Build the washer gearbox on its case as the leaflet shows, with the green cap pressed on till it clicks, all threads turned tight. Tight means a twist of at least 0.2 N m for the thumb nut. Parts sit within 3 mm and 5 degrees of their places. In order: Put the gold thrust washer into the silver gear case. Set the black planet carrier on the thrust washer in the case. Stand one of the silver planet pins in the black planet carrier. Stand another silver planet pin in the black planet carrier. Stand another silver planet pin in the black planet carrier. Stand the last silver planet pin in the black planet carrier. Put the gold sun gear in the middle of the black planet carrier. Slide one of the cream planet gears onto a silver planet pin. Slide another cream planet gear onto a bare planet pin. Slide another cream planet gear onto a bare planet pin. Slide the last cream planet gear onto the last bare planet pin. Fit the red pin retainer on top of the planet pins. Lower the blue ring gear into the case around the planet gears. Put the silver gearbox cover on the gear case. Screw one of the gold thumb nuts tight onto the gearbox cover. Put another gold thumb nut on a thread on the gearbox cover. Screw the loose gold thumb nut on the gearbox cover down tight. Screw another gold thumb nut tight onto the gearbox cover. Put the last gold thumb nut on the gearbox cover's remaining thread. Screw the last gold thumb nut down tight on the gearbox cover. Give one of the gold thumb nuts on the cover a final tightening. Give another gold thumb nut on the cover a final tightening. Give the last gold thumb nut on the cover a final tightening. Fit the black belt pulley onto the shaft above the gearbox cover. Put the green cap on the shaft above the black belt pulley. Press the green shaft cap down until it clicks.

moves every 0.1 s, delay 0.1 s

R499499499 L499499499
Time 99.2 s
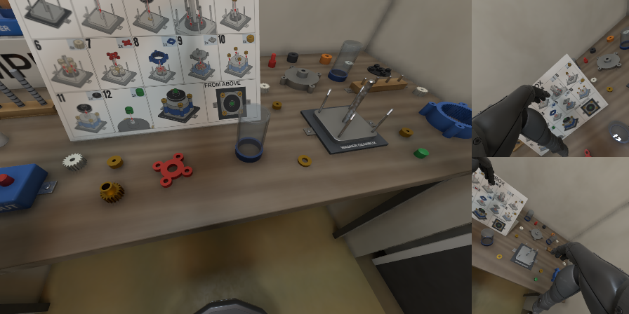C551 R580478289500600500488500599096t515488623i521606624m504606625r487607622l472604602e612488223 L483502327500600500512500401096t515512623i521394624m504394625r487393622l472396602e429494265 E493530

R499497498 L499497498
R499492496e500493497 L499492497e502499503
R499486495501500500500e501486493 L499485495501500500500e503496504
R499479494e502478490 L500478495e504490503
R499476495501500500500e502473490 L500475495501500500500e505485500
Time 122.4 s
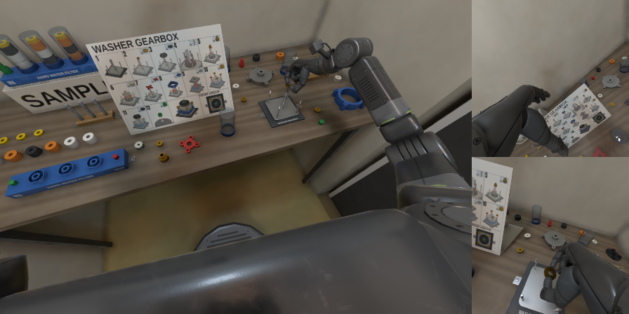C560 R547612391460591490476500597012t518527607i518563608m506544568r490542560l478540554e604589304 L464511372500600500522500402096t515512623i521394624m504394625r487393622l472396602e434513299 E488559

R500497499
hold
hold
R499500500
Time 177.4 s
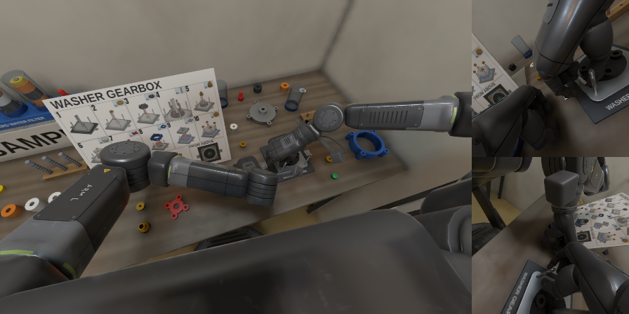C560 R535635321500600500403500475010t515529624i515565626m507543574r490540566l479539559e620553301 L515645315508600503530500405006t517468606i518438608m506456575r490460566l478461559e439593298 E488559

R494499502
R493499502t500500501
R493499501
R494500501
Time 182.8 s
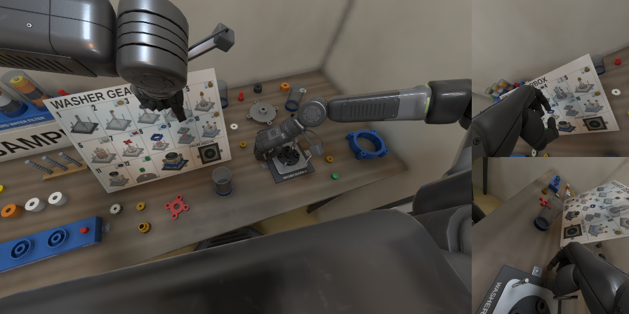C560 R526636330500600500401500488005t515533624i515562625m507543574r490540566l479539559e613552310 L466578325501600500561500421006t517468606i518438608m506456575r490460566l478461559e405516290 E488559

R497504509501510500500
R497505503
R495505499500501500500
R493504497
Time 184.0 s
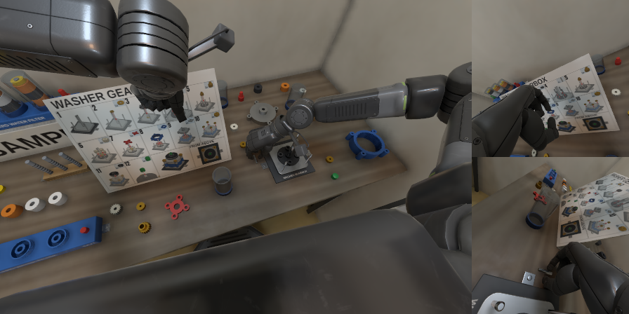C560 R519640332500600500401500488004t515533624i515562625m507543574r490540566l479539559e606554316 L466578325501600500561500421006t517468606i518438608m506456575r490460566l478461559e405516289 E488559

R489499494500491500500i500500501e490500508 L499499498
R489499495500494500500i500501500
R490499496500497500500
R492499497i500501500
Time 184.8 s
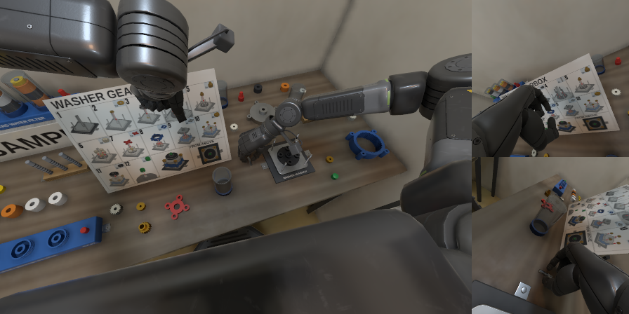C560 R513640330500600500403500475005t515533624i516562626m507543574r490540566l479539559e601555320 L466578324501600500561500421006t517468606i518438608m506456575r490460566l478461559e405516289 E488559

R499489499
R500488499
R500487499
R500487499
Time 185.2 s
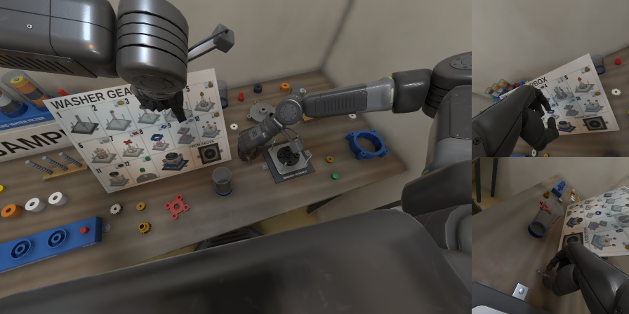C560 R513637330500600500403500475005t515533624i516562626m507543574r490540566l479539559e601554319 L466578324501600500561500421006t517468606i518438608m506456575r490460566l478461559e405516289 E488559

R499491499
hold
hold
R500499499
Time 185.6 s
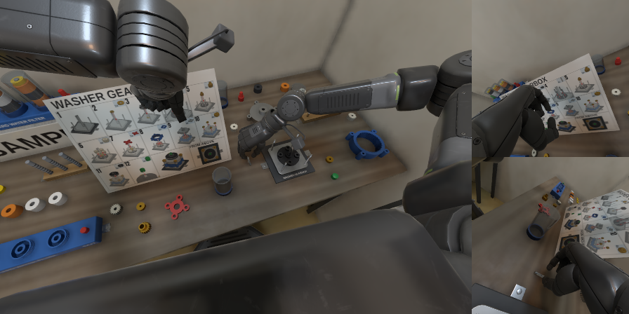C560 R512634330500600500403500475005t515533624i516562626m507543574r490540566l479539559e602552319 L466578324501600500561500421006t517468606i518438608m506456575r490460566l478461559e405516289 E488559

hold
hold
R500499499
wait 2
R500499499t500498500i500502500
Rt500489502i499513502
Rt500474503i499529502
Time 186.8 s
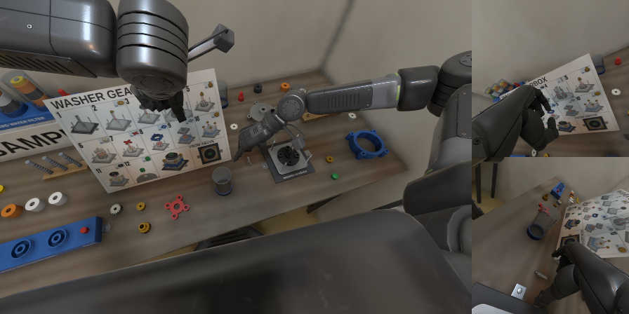C560 R513634330500600500403500475065t515493624i515603625m507543574r490540566l479539559e602552319 L466578324501600500561500421006t517468606i518438608m506456575r490460566l478461559e405516289 E488559

hold
Ri500502499
Rt500507502i500498501
R499499499501500500500t500513502i500493501
R499499499502499500500t500515500i500489500
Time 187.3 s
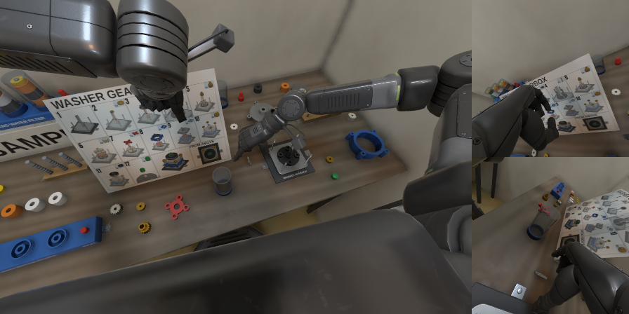C560 R513634330500600500403500475068t516489623i515601625m507543574r490540566l479539559e602552319 L466578324501600500561500421006t517468606i518438608m506456575r490460566l478461559e405516289 E488559

R500499499503499501500t499512496i499489496
R500499498504499501500t499509491i500491491
R500499498505500501500t500511484i500490484
R499499498506500501500t501510486i501490486e502494499
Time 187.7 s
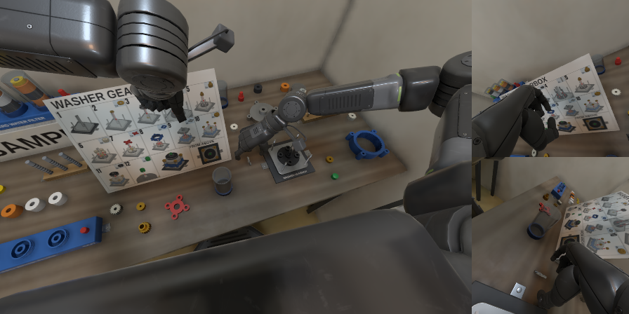C560 R513634330499600503403500475042t515507620i515586621m507543574r490540566l479539559e603552318 L466578324501600500561500421006t517468606i518438608m506456575r490460566l478461559e405516289 E488559

R500499499507500502500t501511491i501490492
R500499498507499502500t501510497i502490498
R500499498508499502500t501511500i501489500
R500499497509499502500t501508500i501495500
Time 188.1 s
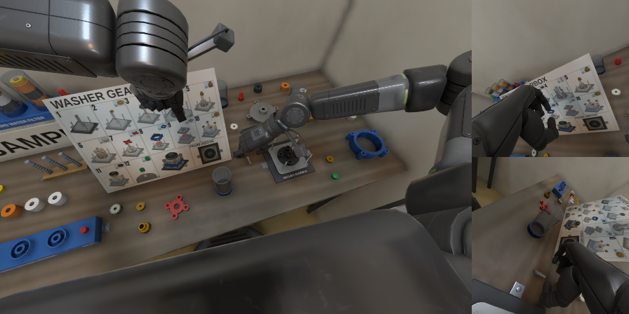C560 R513634330497599511403500474021t517521607i517572608m507543574r490540566l479539559e604550318 L466578324501600500561500421006t517468606i518438608m506456575r490460566l478461559e405516289 E488559

R500499497510499502500t500503500i500499500
R500499497510499503500t500500498i501494497m500500499r500500499l500500499
R500500497511499503500t499495500i500498500m499500500r500500501l500500501
R500500497511499503500t500501500i500499500l500500501
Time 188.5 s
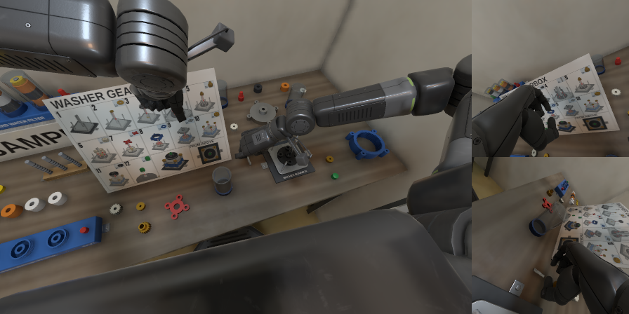C560 R513633330493597523404500473011t517528606i517565607m507543574r490540565l479539559e606550316 L466578324501600500561500421006t517468606i518438608m506456575r490460566l478461559e405516289 E488559

R499500497512499503500t501506498i501495498m500500499r499500500l501500500
R500500498512499503500t501501500i500500501m500500501r499500500
R500500498512499503500t500502500i500498500m500500501
R500499498512499503500t500500501i499503501
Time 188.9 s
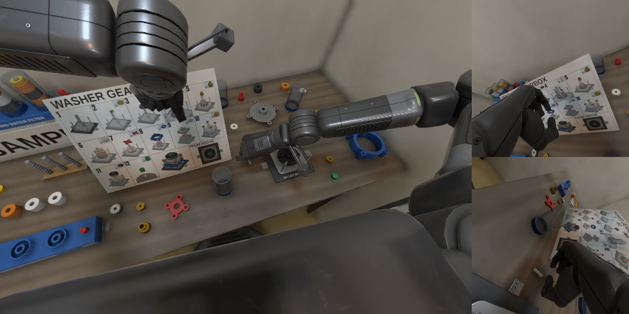C560 R513634329489592537404500472007t518530605i518561606m506543573r490540566l479539559e610555313 L466578324501600500561500421006t517468606i518438608m506456575r490460566l478461559e405516289 E488559

R500500498512499503500
R500500498511499504500
R500500498510498503500
R500500498510498503500
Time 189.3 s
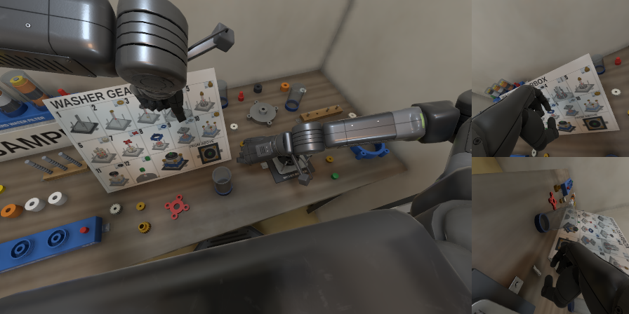C560 R513634330485585550404500471008t518530606i518564608m506543574r490540566l479539559e614561308 L466578324501600500561500421006t517468606i518438608m506456575r490460566l478461559e405516289 E488559

R499500499509499503500
R499501498508499503500
R500500499507499502500
R500499499506500501500
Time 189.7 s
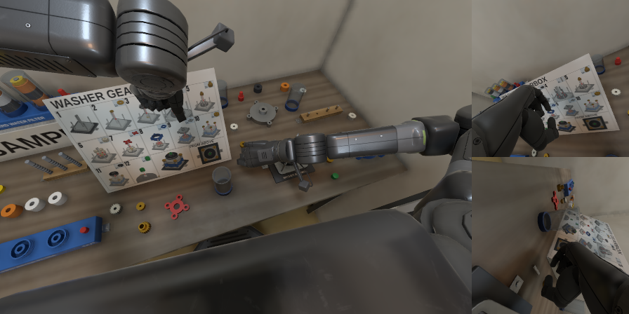C560 R513634330480578560405500469008t518530606i518564608m506543574r490540566l479539559e616566304 L466578324501600500561500421006t517468606i518438608m506456575r490460566l478461559e405516290 E488559

R500499499506500501500
R499500498505500502500
R499500499504499502500
R499500499503499501500
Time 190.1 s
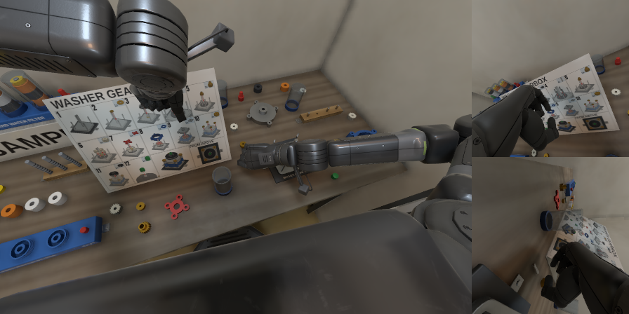C560 R513634330478573565405500468008t518530606i518564608m506543574r490540566l479539559e618569301 L466578324501600500561500421006t517468606i518438608m506456575r490460566l478461559e405516290 E488559

hold
hold
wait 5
R499500500
R499503499500501500500
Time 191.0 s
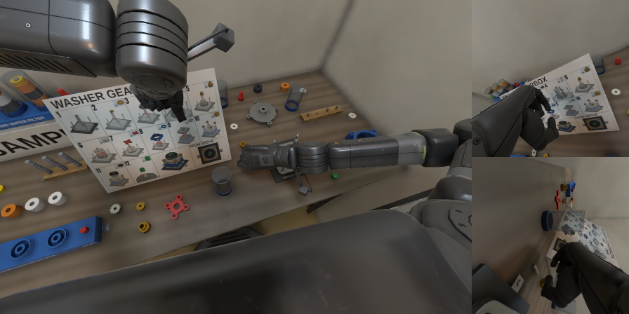C560 R513634329477571567405500468008t518530606i518564608m506543574r490540566l479539559e618570300 L466578324501600500561500421006t517468606i518438608m506456575r490460566l478461559e405516290 E488559

R498505499
R499506498
R499505499
R499505499
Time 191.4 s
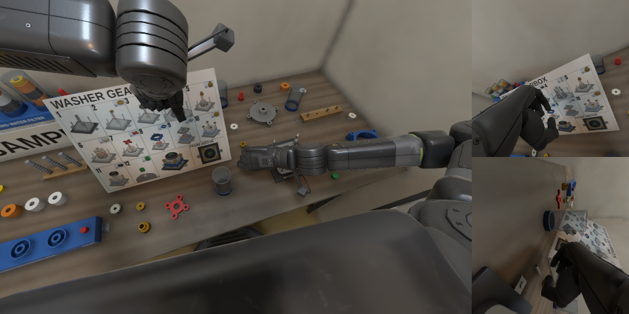C560 R513636329478571567405500469008t518530606i518564608m506543574r490540566l479539559e618572300 L466578324501600500561500421006t517468606i518438608m506456575r490460566l478461559e405516290 E488559

R498505499
R499506499
R499506499
R500506500
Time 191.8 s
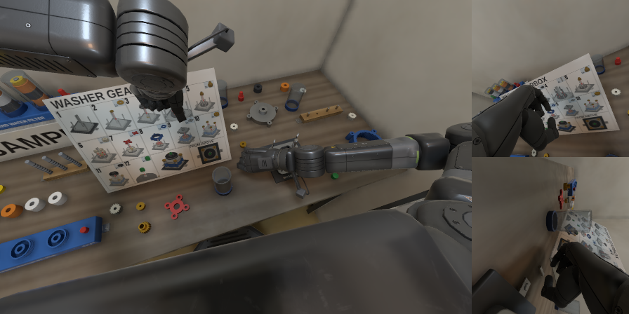C560 R513638329478571567405500468008t518530606i518564608m506543574r490540566l479539559e617573300 L466578324501600500561500421006t517468606i518438608m506456575r490460566l478461559e405516290 E488559

R499505500
R499506500
R499506499
R500506499
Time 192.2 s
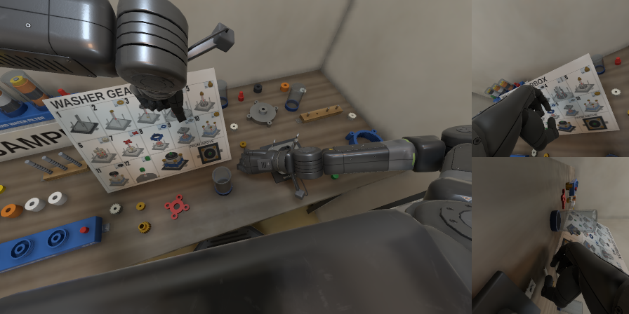C560 R513641329478571567405500468008t518530606i518564608m506543574r490540566l479539559e617575300 L466578324501600500561500421006t517468606i518438608m506456575r490460566l478461559e405516290 E488559

R500504500
R499502500
hold
hold
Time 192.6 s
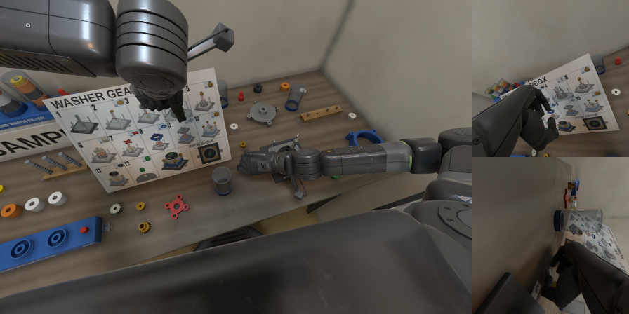C560 R513643329478571567405500469008t518530606i518564608m506543574r490540566l479539559e617576299 L466578324501600500561500421006t517468606i518438608m506456575r490460566l478461559e405516290 E488559

hold
Rt500505500i501495500
hold
Ri501495500
Ri500495500
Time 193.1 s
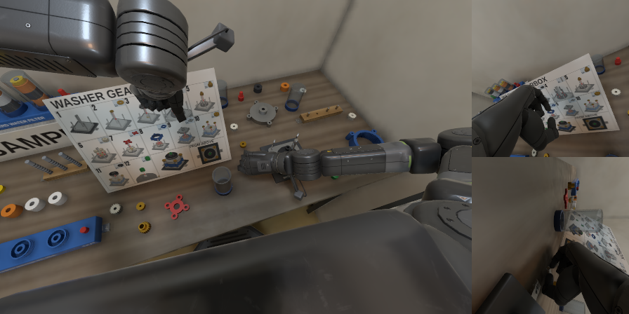C560 R513643329478571567405500468002t518534606i518560608m506543574r490540566l479539559e617576299 L466578324501600500561500421006t517468606i518438608m506456575r490460566l478461559e405516290 E488559

Ri500495500
Rt500501500i500495500
Rt500502500i501495500
Rt500503500i501495500
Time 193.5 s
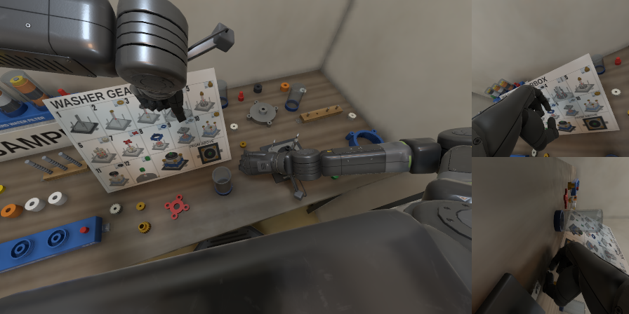C560 R513643329478571567405500468000t518536606i519555608m506543574r490540566l479539559e617576299 L466578324501600500561500421006t517468606i518438608m506456575r490460566l478461559e405516290 E488559

Rt500499500i500499500
Rt500502498i500497497m500501499r500500499l500500499
Rt501503498i501496497m500500497r500500497l500500497
Ri501497498m500500497
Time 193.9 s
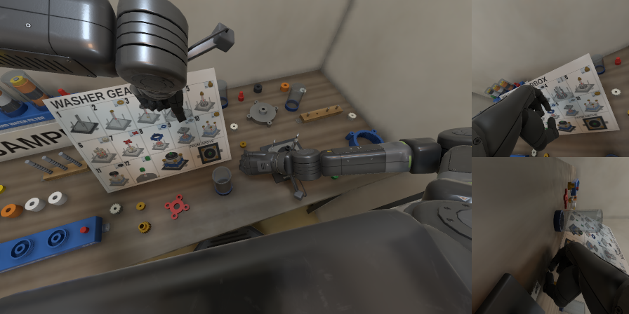C560 R513643329478571567405500469000t517536606i519554608m506543574r490540565l479539559e617576299 L466578324501600500561500421006t517468606i518438608m506456575r490460566l478461559e405516290 E488559

Rt501505498i501496498m500500497r500500497l501500497
Rm500500497r500500497
Rm500500497l501501498
Rm500500497r500501497l500501498
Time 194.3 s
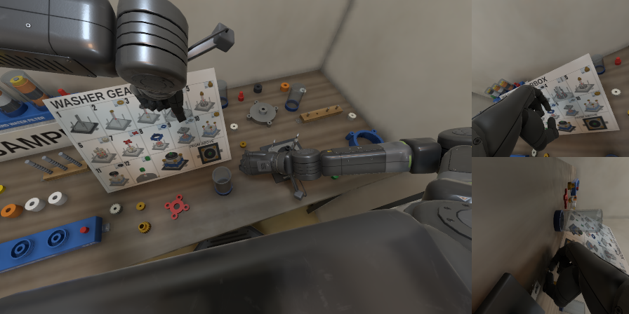C560 R513643329478571567405500468000t518536606i519554608m506543569r490540561l479540555e617576299 L466578324501600500561500421006t517468606i518438608m506456575r490460566l478461559e405516290 E488559

hold
Rm500500497r500501498l500501498
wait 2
R499497499m500501499r500501499
R499494499
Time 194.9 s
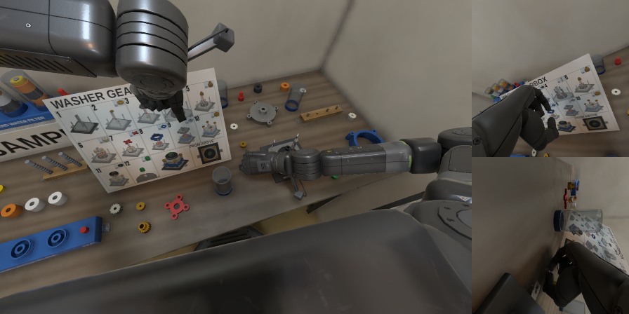C560 R513643329478571567405500468000t518536606i519554608m506543565r490541558l478541552e617576299 L466578324501600500561500421006t517468606i518438608m506456575r490460566l478461559e405516290 E488559

R499490499
R500487500
R500483500498501499500
R500480499494501498500
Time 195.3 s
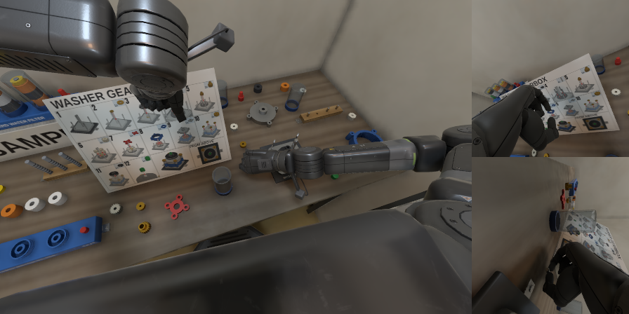C560 R513639329478571567405500469000t518536606i519554608m506544564r490542558l479541552e617575300 L466578324501600500561500421006t517468606i518438608m506456575r490460566l478461559e405516290 E488559

R499482497486501495500
R499487496478501493500
R499491495474501492500
R500493495472502492500e480455529
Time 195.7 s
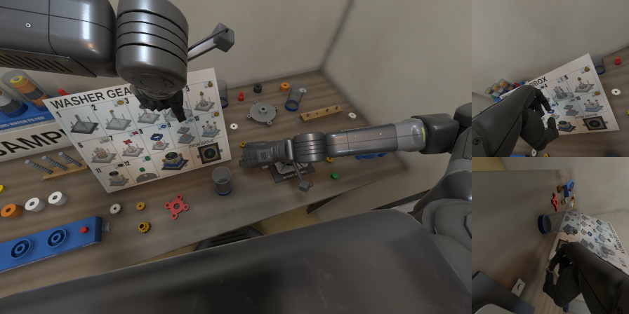C560 R513634328482581555405500470000t518536606i519554608m506544564r490542558l479541552e615565305 L466578324500600500561500421006t517468606i518438608m506456575r490460566l478461559e405516290 E488559

R500493495473502492500
R501493497474503492500e480470520
R500494496475502493500e486491512
R500494495473502493500
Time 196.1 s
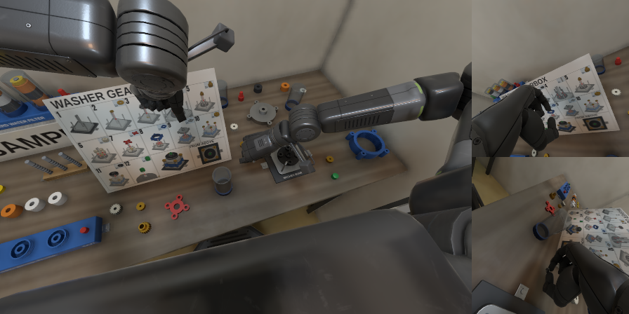C560 R514633325495598521404501472000t518536606i519554608m506544564r490542558l479541552e608550314 L466578324501600500561500421006t517468606i518438608m506456575r490460566l478461559e405516289 E488559

R500495493469502492500
R500494494465503491500
R500495493464503492500
R500494494464503492500
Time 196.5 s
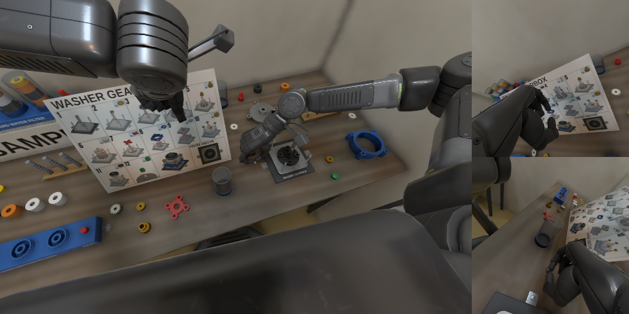C560 R515631322506598480403501475000t518536606i519554608m506544564r490542558l479541552e603553319 L466578325501600500561500421006t517468606i518438608m506456575r490460566l478461559e405516290 E488559

R500495493465502492500e477516514
R500498494469502493500e476517513
R500505494475502495500e479518510
R500512495482502496500
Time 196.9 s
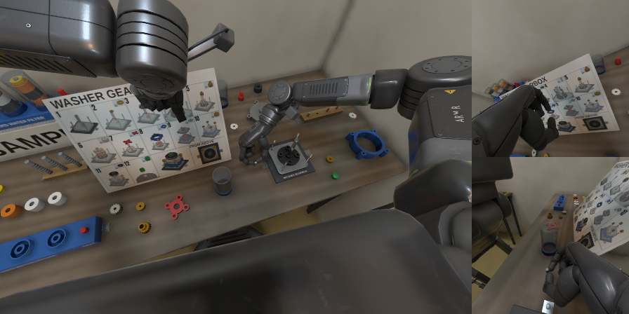C560 R516629319513582444403500477000t518536606i519554608m506544564r490542558l479541552e594559323 L466578324501600500561500421006t517468606i518438608m506456575r490460566l478461559e405516289 E488559

R501520496490501497500
R500521498496500499500
R500514499
hold
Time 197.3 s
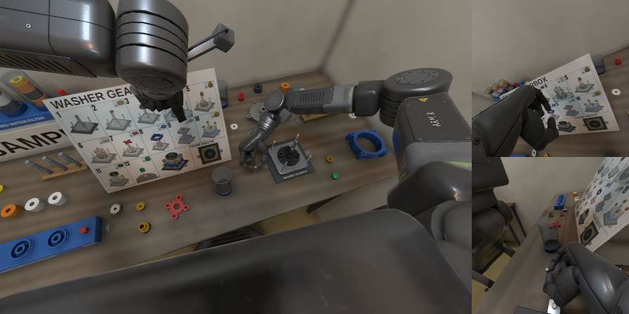C560 R516635317515571431402500479000t518536606i519554608m506544564r490542558l479541552e590565325 L466578324501600500561500421006t517468606i518438608m506456575r490460566l478461559e405516289 E488559

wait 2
R500499499
R500501499
R500502499
R500503499
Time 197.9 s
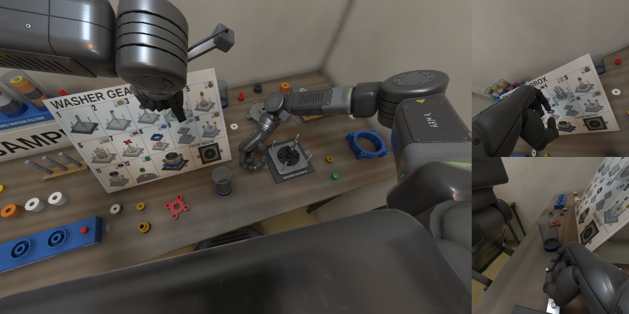C560 R516637317515571431402500478000t518536606i519554608m506544564r490542558l479541552e589566325 L466578324501600500561500421006t517468606i518438608m506456575r490460566l478461559e405516289 E488559

R499502500
R499502500
R499501499
R500501499
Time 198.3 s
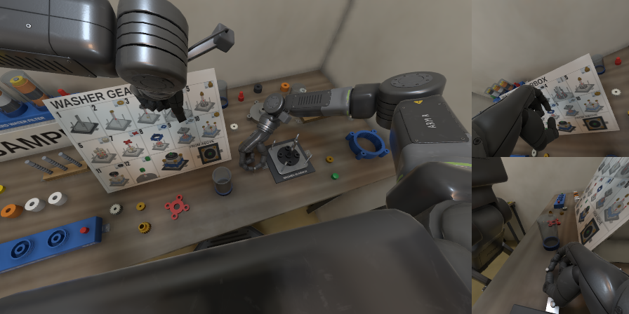C560 R516638317515571431402500478000t518536606i519554608m506544564r490542558l479541552e589567325 L466578324501600500561500421006t517468606i518438608m506456575r490460566l478461559e405516289 E488559

R500501499
R500501499
R499501499
R499501499
